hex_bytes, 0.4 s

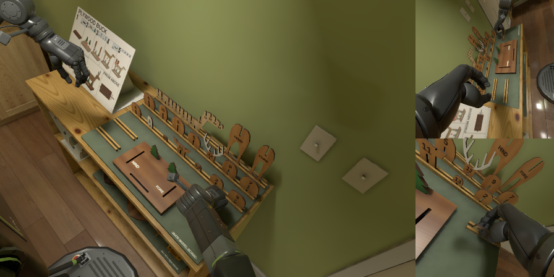R 108 790 367, -1 100 -2, 69 2 73, 2, tips 15 39 125, 24 56 126, 6 56 125, -10 40 62, -21 40 56. L -345 549 643, 0 100 0, -99 0 15, 14, tips 15 -32 124, 23 -61 126, 7 -62 126, -10 -40 66, -22 -39 60. Base. Camera 1703, 11 76 64, 99 -14 0

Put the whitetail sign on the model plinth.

7F780177E800800800FFF80080080080080080080080080080180B7E27FA8127DB800800800800800800D87800800800800800800800800800800800800800800800800800800
